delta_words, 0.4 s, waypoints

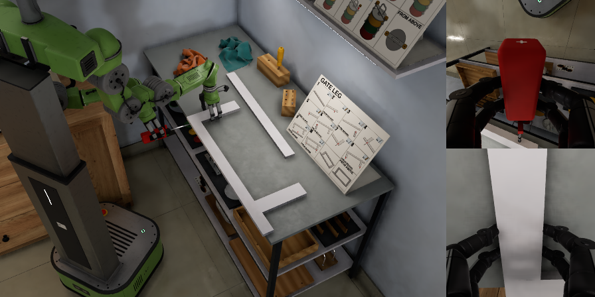R -66 1449 1583, 2 100 1, 44 0 -90, 52, tips 19 -34 145, 18 34 145, -18 35 145, -18 -34 145. L -308 1450 1448, 35 91 -20, -41 34 84, 34, tips 18 25 145, 18 -26 145, -18 -25 144, -18 25 145. Base. Camera 1463, -1 73 68, 100 1 0

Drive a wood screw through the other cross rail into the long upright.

R left 11 down 9 near 6 tipnear 1 tipleft 1 close 14t498549474i500436456m500436456r500563456 L right 14 up 9 away 7 tipaway 1 tipright 1 close 15t500455471i500559453m500558454r500441453
